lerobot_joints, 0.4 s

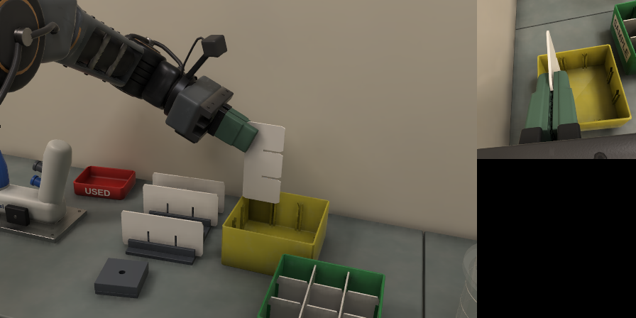R joints -25 33 83 -67 82 -66, 596 63 165, 35 -84 -42, -92 -39 1, 1. Torso joints 351. Base. Camera 27 -390 467, 70 57 -42, 65 -76 4
{"j1.pos": -25.2, "j2.pos": 33.1, "j3.pos": 82.8, "j4.pos": -66.6, "j5.pos": 81.5, "j6.pos": -65.7, "grip.pos": 1, "t1.pos": 351.4, "forward.pos": 0.0, "left.pos": 0.0, "turn_left.pos": 0.0}

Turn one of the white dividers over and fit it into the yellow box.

{"j1.pos": -25.2, "j2.pos": 34.8, "j3.pos": 84.5, "j4.pos": -67.1, "j5.pos": 80.2, "j6.pos": -62.6, "grip.pos": 0, "t1.pos": 351.4, "forward.pos": 0.0, "left.pos": 0.0, "turn_left.pos": 0.0}
